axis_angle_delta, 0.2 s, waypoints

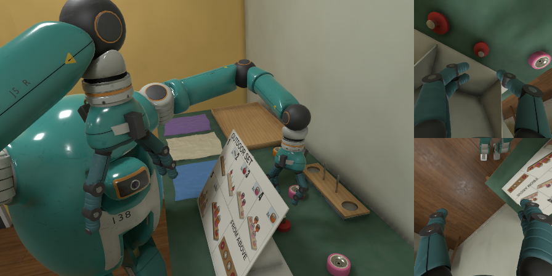R 347 -133 412, 0 1 -100, 0 100 1, 126, tips 0 -75 146, 12 74 147, -12 74 147. L 412 323 127, -4 -17 -98, 97 -26 1, 49, tips 0 34 146, 12 -33 147, -12 -33 147. Base. Camera 663 -354 667, -55 72 -43, 82 57 -9

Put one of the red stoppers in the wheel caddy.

right position: 0.0 0.0 0.0
left position: -0.2 0.3 -2.1; gripper: 4.1; thumb: 0.0 -0.3 0.0; index: 0.0 0.4 0.0; middle: 0.0 0.3 0.0
base: 0.0 0.0 0.0
